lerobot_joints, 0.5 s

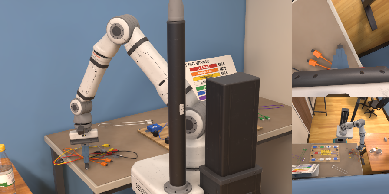R joints -38 35 117 11 33 46, 401 291 860, -13 3 -99, 31 95 -1, 0. Torso joints 514. Base. Camera -1044 737 1576, 85 -43 -29, -46 -89 -3
{"j1.pos": -37.5, "j2.pos": 35.1, "j3.pos": 117.0, "j4.pos": 11.0, "j5.pos": 33.3, "j6.pos": 46.4, "grip.pos": 0, "t1.pos": 513.5, "forward.pos": 0.0, "left.pos": 0.0, "turn_left.pos": 0.0}

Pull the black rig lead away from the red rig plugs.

{"j1.pos": -37.5, "j2.pos": 35.2, "j3.pos": 116.8, "j4.pos": 10.8, "j5.pos": 33.2, "j6.pos": 46.6, "grip.pos": 0, "t1.pos": 513.5, "forward.pos": 0.1, "left.pos": 0.0, "turn_left.pos": 0.0}
